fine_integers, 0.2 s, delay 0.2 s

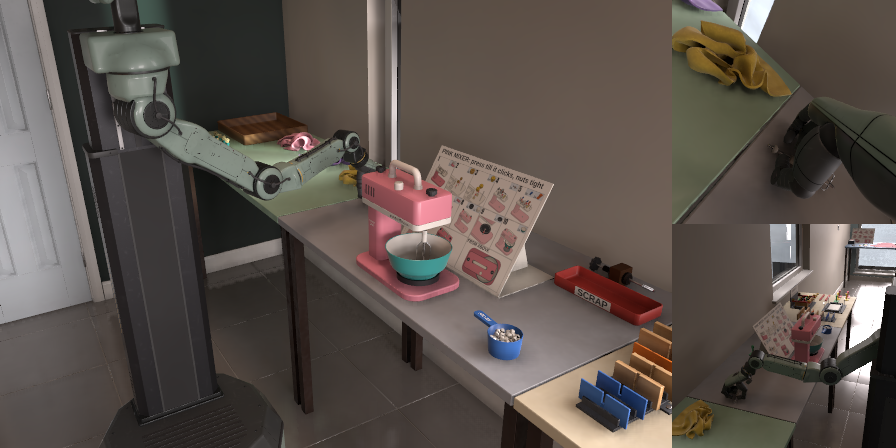R -108 759 812, 1 0 -100, -15 99 0, 11, tips 22 35 129, 23 78 131, 8 52 89, -13 48 80. Base. Camera 1576 -300 1549, -81 44 -39, 49 87 -3
-10840,75893,81156,-2348,31278,-15,1051,2175,3539,12888,2344,7756,13058,813,5244,8915,-1346,4839,7989,0,0,0

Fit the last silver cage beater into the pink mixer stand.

-10820,75896,80015,-2342,31290,6,1051,2178,3640,12888,2343,7658,13056,812,5244,8924,-1348,4838,7998,-7,0,-1
